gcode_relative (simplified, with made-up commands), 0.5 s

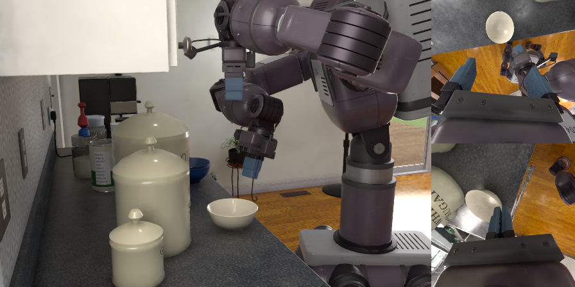R 411 238 112, 25 23 -94, -71 -62 -34, 2. L 453 314 330, 0 0 -100, 0 -100 0, 94. Camera 447 1319 429, 5 -98 -21, -100 -5 -1

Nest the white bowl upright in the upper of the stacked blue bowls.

T1 G91 G1 X-3.1 Y35.3 Z-20.6 A-0.1 B0.1 C1.4 S30.0
T2 G91 G1 X0.1 Y-0.2 Z0.0
